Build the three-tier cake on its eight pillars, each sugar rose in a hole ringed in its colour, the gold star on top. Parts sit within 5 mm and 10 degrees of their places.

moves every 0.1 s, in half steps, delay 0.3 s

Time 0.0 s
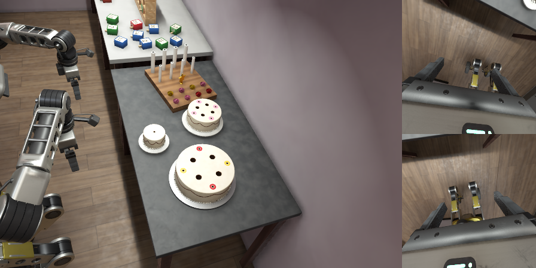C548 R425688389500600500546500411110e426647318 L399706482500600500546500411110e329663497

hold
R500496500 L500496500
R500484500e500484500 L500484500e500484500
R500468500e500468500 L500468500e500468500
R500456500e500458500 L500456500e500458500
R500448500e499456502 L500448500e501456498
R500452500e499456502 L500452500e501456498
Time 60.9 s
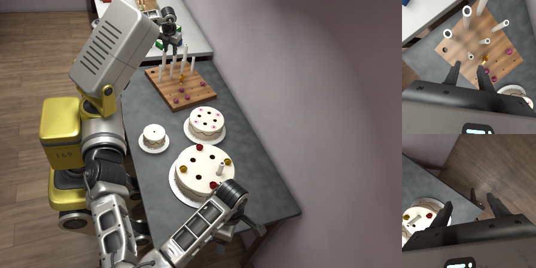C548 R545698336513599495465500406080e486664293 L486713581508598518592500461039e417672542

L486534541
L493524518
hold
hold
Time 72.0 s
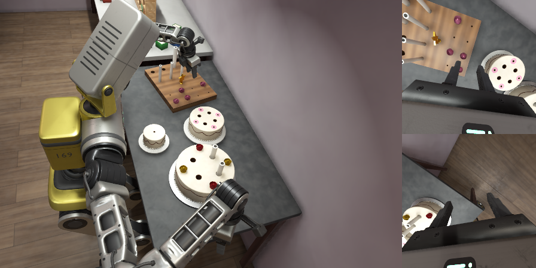C548 R545697336513599495465500406080e486664293 L514710543521596521567501426038e433668543

L467504607503472497500
L467504607503474497500
L467506607503478497500
L468508605503480497500
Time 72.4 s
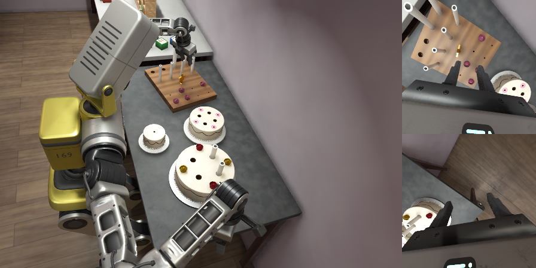C548 R545698336513599495465500406080e486664293 L507710566518595526581501441038e427670543

L468510605501482499500e504496499
L467514604501484499500e513492499
L470522601501488499500
L474528591501492499500
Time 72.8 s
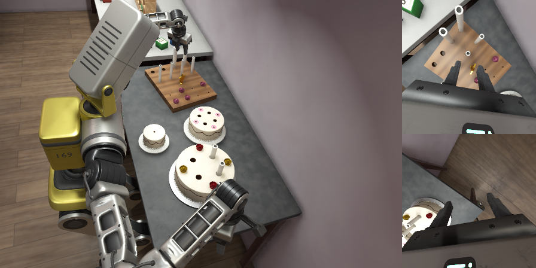C548 R545697336513599495465500406080e486663293 L501712586516594529588500452038e426670543

L480534566503496500500
L488534539
L497522517
L501508504500500500500
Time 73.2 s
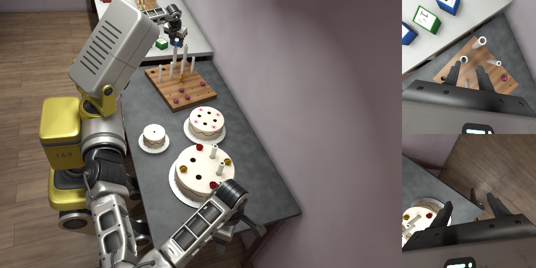C548 R545698336513599495465500406080e486663292 L495717605514594531591500458038e430670543

hold
hold
hold
hold
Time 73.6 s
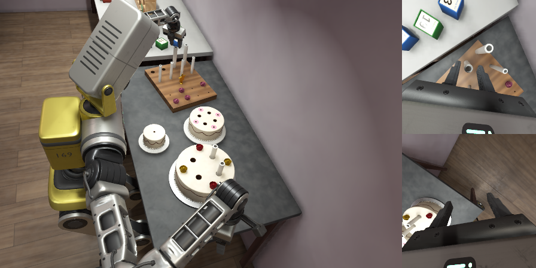C548 R545698336513599495465500406080e486663293 L495720607514594531591500458038e432670543

L500514500
L500526500
L500534500
L503534500
L500532500
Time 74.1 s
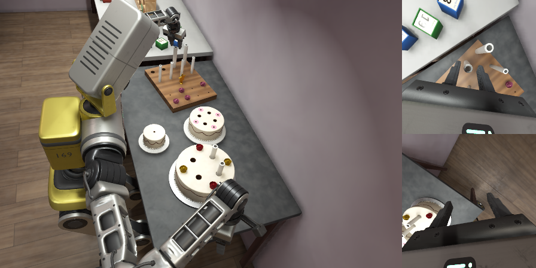C548 R545698336513599495465500406080e486663293 L495723607514594531591500458038e431671543

L500528500
L500516500
L500506500
hold
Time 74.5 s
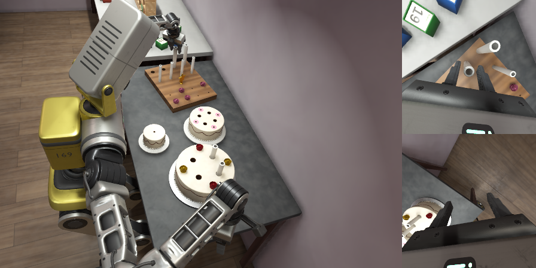C548 R545698336513599495465500406080e486663293 L495730607514594531591500458038e432672543

L500500500500500500474
hold
hold
hold
L500496500
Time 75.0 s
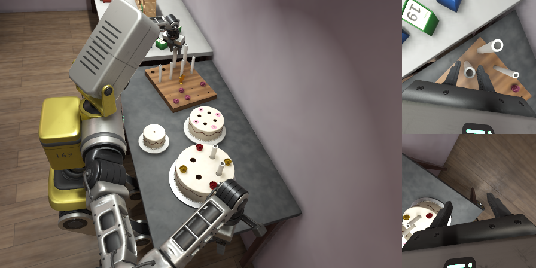C548 R545698336513599495465500406080e486663293 L495730607514594531591500458020e432672543

L500478500
L500456500
L500442500
L501436499
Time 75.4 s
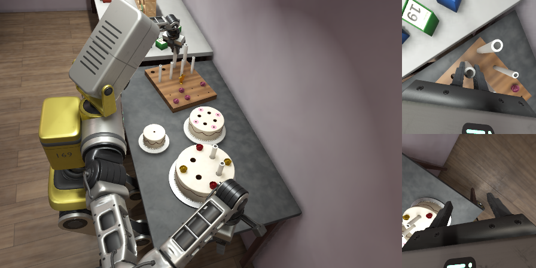C548 R545698336513599495465500406080e486663293 L495729607514594531591500458020e432672543

L503426492
L503418480500502500500
L508416459500506500500
L513420438500508500500
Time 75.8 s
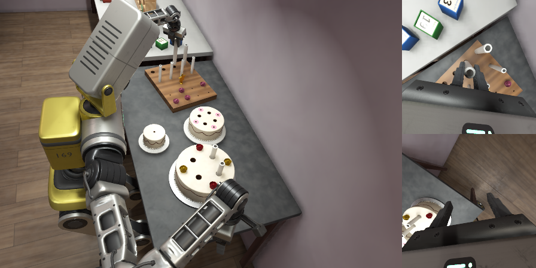C548 R545698336513599495465500406080e486663293 L495713605514594531591500458020e432670543

L514432420500510500500
L517446408500514500500
L520458400499516501500
L522468396499518501500
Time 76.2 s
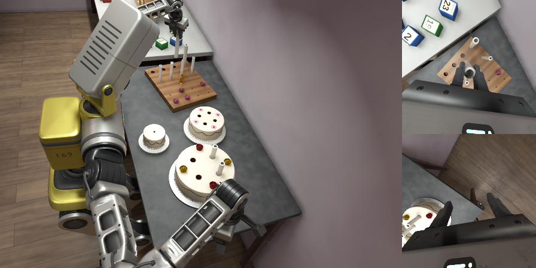C548 R545698336513599495465500406080e486663293 L497698594516594531588500453020e428668543

L522476393499522501500
L522480390497524500500
L522486390497526500500e500490497
L523490389499528499500
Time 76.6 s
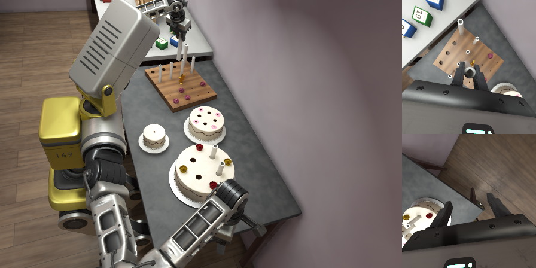C548 R545698336513599495465500406080e486663293 L502690570520594528580501440020e426668543

L523492389500530500500
L523496389499530501500
L525498387499530501500
L523498386497532500500
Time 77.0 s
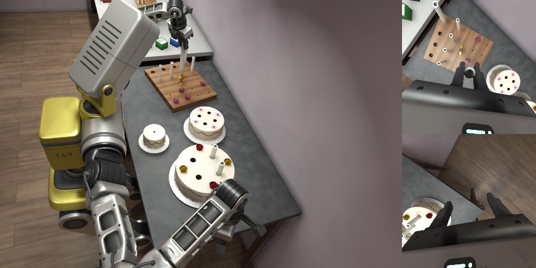C548 R545697336513599495465500406080e486663293 L506687549525594524568501427020e427666543

L522500387497534500500e533478496
L522502390499534501500
L522502390500532500500
L522504387499532499500
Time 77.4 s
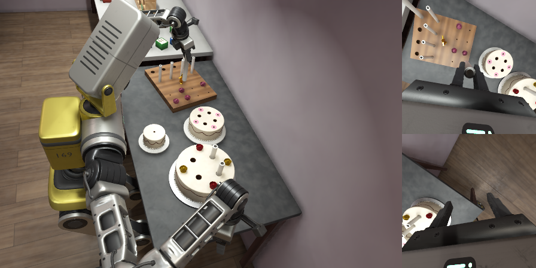C548 R545698336513599495465500406080e486663293 L511687526530594517550500413020e433663543

L521504389497534500500
L521506389499534501500
L522506390500532500500e567472477
L522508390500530500500e571470470
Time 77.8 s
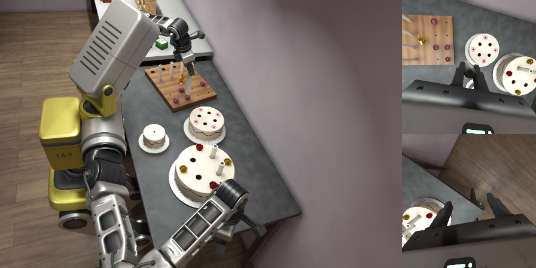C548 R545697336513599495465500406080e486664293 L516688499533594508524500403020e444658541

L519508390499530499500e571472465
L519512390497530500500e573478460
L519512390499528501500
L520512391500526500500
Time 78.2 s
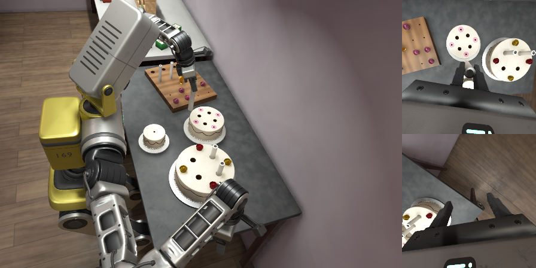C548 R545697336513599495465500406080e486663293 L520689478534594502505501400020e460652535

L520514391499524499500
L520516391499522499500
L520518391499522499500e568488423
L519520393500520500500
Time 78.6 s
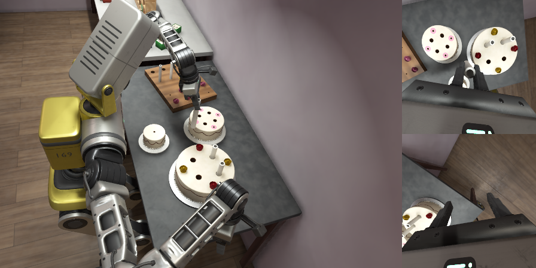C548 R545698336513599495465500406080e486663293 L524692455533594495485500401020e476648523

L519522393500516500500
L519526396499512499500
L519532401499510499500
L517538408
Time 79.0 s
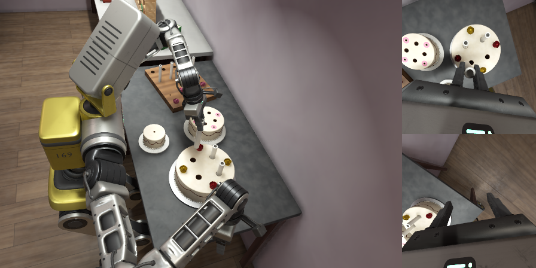C548 R545697336513599495465500406080e486663293 L528696432532594491471500404020e490647506

L513540432500504500500
L506536461
L502522484
L501508496
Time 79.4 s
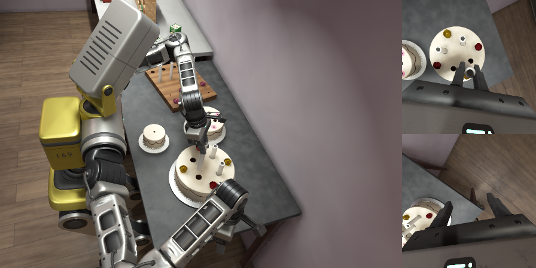C548 R545698336513599495465500406080e486663293 L532704413532594489467501406020e499650490

hold
hold
L500504503
L497510503
L497518503
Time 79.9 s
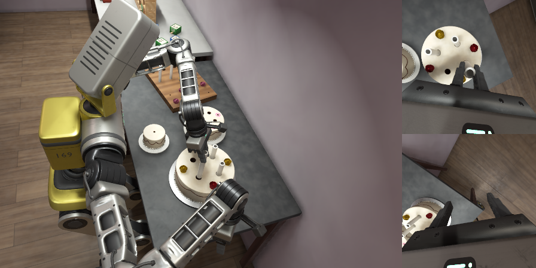C548 R545698336513599495465500406080e486664293 L532707411532594489466500406020e500651488

L499528501
L500546500
L500566500
L500580500
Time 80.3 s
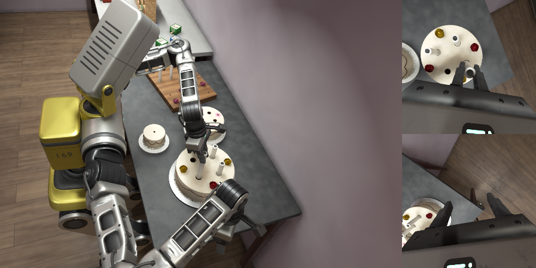C548 R545697336513599495465500406080e486664293 L532710411532594489466500406020e501653488

L500580500
L500570500
L500556500
L500534500
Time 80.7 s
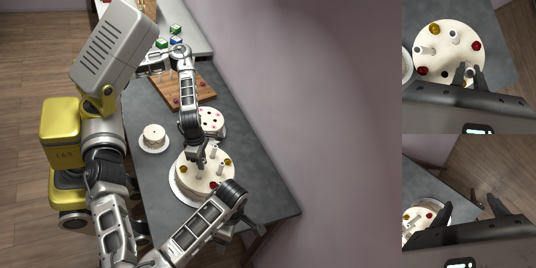C548 R545697336513599495465500406080e486664293 L532723411532594489466500406020e502660487

hold
L500510503
L499500501
L500498500
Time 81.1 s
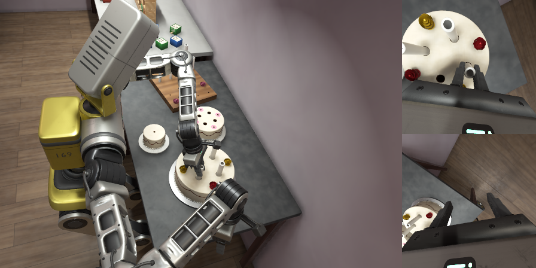C548 R545697336514599495465500406080e486663293 L532730411533594489466500406020e503663487

hold
hold
hold
hold
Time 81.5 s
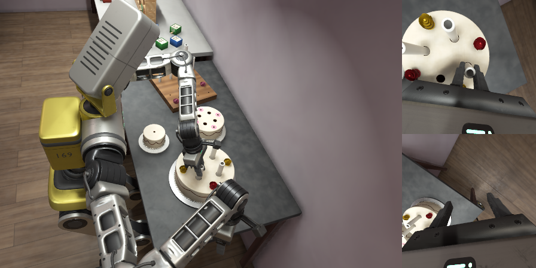C548 R545698336513599495465500406080e486664293 L532730411533594489466500406020e503663487

hold
L499500501500500500515
hold
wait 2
L500486500
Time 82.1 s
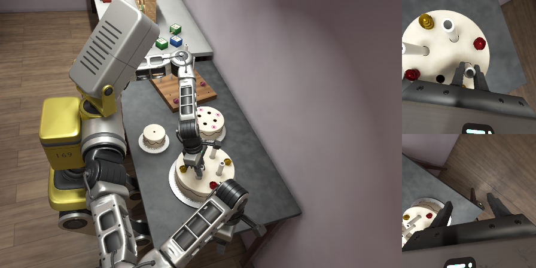C548 R545697336513599495465500406080e486663293 L532730411533594489466500406035e503663487

L500466500e496474501
L501448501
L501442501
L498448518
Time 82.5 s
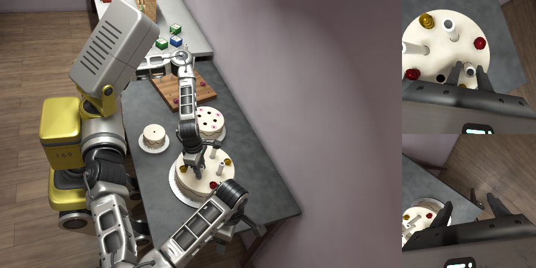C548 R545697336513599495465500406080e486663293 L532728411532594489466500406035e503660487

L496462548
L491476578500496500504
L490484599500494500500
L489488610501490499500
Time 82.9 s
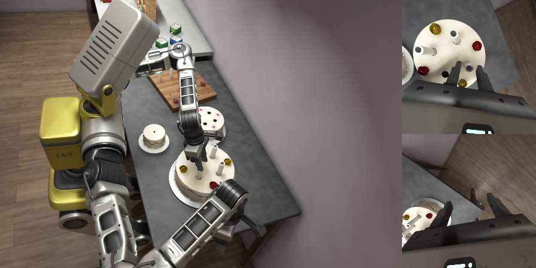C548 R545698336513599495465500406080e486663292 L532716414533594489466500406035e500655492

L489490613501486499500
L489492613501484496500
L489494613501482496500
L489494613503478497500e425502572
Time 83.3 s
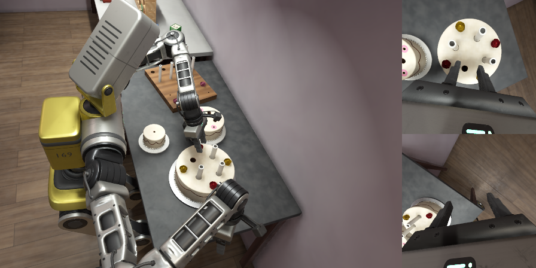C548 R545698336513599495465500406080e486663292 L529713435534594491472501404039e489654512

L488494614503476497500e421502565
L488494614503474494500e418510559
L489496616503472494500e417514552
L491496614503472494500
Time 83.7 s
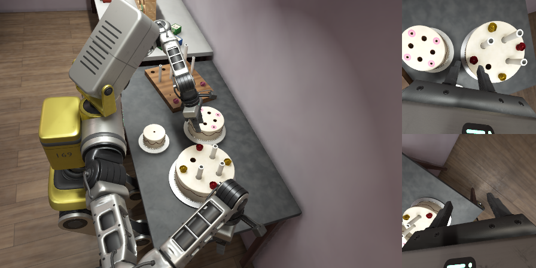C548 R545698336513599495465500406080e486664293 L527711459537593497486502401039e473655528

L491494614503470494500
L489496616503468494500
L488498617504468496500
L488498617503468494500
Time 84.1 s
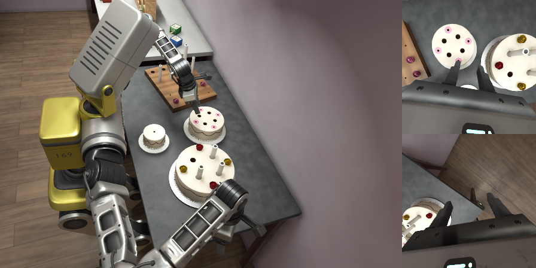C548 R545698336513599495465500406080e486664293 L525710484541591506506504400039e455659538

L486498616504466493500
L488496614504466493500
L489496616503466494500
L488498617503466494500
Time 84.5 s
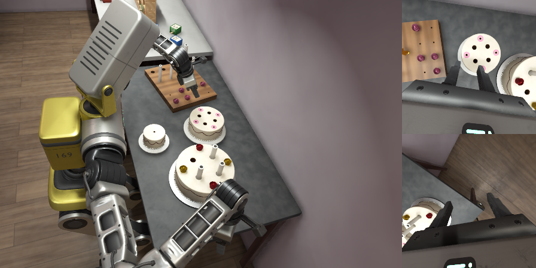C548 R545697336513599495465500406080e486664293 L522710512542589519533505406039e439665543

L486500616504468493500
L488500614504468493500
L488500614503470494500
L486500616503470494500
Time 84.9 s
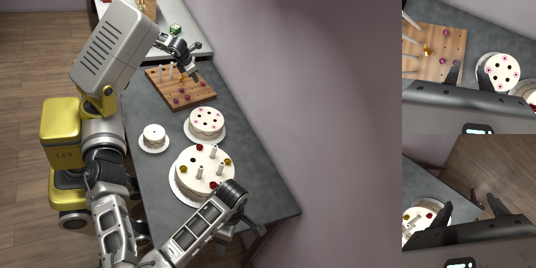C548 R545697336513599495465500406080e486664293 L520709533540587530552505415039e429669543

L485502614503472494500
L487504613503474494500
L487504613503474494500e499496499
L487506613503476494500e507494499
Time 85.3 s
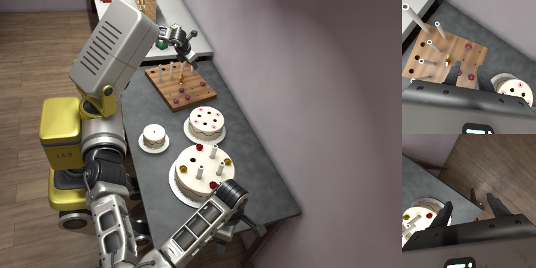C548 R545698336513599495465500406080e486664293 L517709558536584540570504429039e425670543

L487506613503480494500e510496499
L487510613501482496500e520496500
L488510612501484496500
L489516607503488497500
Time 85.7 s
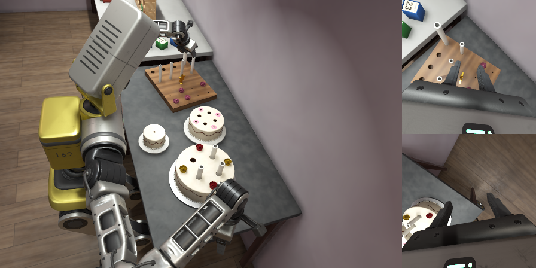C548 R545698336513599495465500406080e486663292 L514711582531582547582502443039e426670543

L488524603501492499500
L491530586501496499500
L496534559501498499500
L499528531
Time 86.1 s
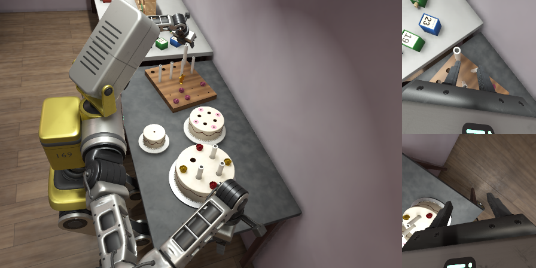C548 R545697336513599495465500406080e486664293 L511714606528581551588500452039e433669543

L501514510
hold
hold
hold
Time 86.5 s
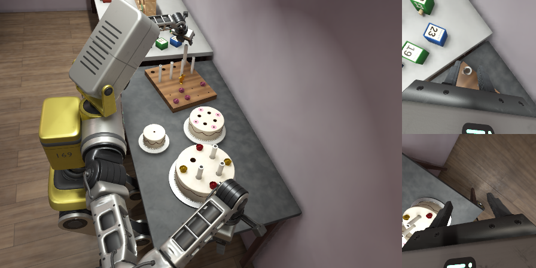C548 R545698336513599495465500406080e486664293 L509720617528581552588500453039e438670543

L501514499
L503528497
L503534497
L501534499
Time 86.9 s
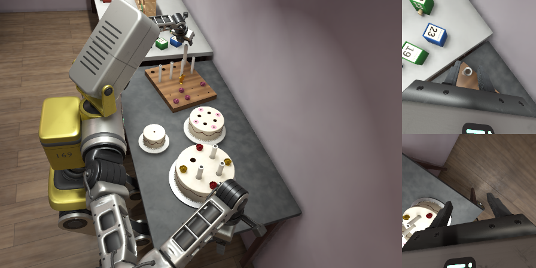C548 R545698336513599495465500406080e486664293 L510720617528581552588500453039e438670543

L499532499
L499528499
L500516500
hold
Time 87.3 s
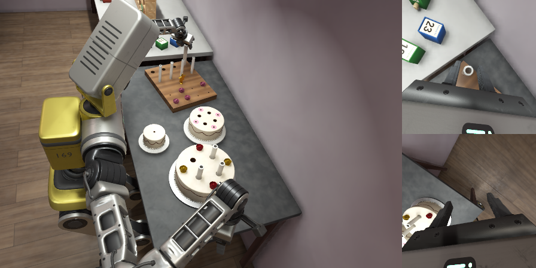C548 R545698336513599495465500406080e486664293 L510727617528581552588500453039e439672543

hold
L500498500500500500474
hold
hold
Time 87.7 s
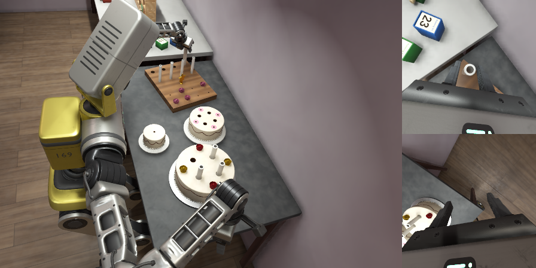C548 R545698336513599495465500406080e486664293 L510730616528581552588500453039e439673543

hold
hold
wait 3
L500496500
L500478500500500500492
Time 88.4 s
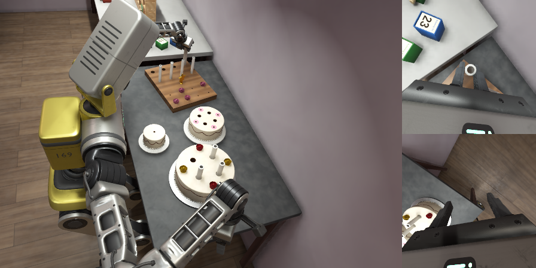C548 R545698336513599495465500406080e486664293 L510730616528581552588500453020e439673543

L500458500
L500444500
L501438499
L502426493
